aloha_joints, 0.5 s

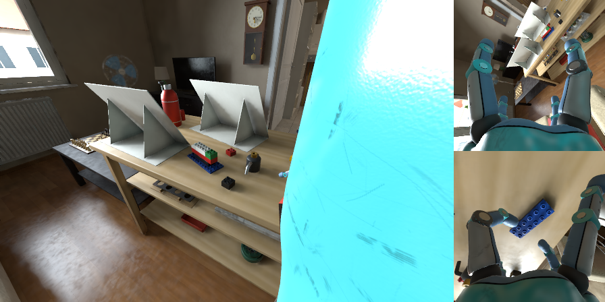R joints -58 60 5 141 42 -69 -40, 72 -430 39, 0 0 -100, 40 92 0, 47, tips 0 -31 111, 94 0 110, 0 30 111, -94 0 110. L joints 26 48 17 101 -60 92 -150, 420 310 407, 13 -96 -26, -96 -7 -26, 126, tips 0 73 123, 73 0 123, 0 -73 123, -73 0 123. Torso joints 481. Base. Head -60 30. Camera 121 -78 339, 44 -75 -50, -86 -51 0
[0.457, 0.842, 0.304, 1.755, -1.043, 1.603, -2.617, 1.00, 0.000, 0.073, 0.123, 0.073, 0.000, 0.123, 0.000, -0.073, 0.123, -0.073, 0.000, 0.123, -1.006, 1.055, 0.079, 2.465, 0.726, -1.209, -0.697, 0.37, 0.000, -0.031, 0.111, 0.094, 0.000, 0.110, 0.000, 0.030, 0.111, -0.094, 0.000, 0.110, 0.481, 0.000, 0.000, 0.000, -1.041, 0.528]

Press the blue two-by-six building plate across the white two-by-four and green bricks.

[0.456, 0.842, 0.305, 1.755, -1.043, 1.603, -2.617, 1.00, 0.000, 0.073, 0.123, 0.073, 0.000, 0.123, 0.000, -0.073, 0.123, -0.073, 0.000, 0.123, -0.925, 1.024, -0.028, 2.383, 0.669, -1.185, -0.717, 0.38, 0.000, -0.031, 0.111, 0.097, 0.000, 0.107, 0.000, 0.030, 0.112, -0.096, 0.000, 0.109, 0.481, 0.000, 0.000, 0.000, -1.040, 0.528]
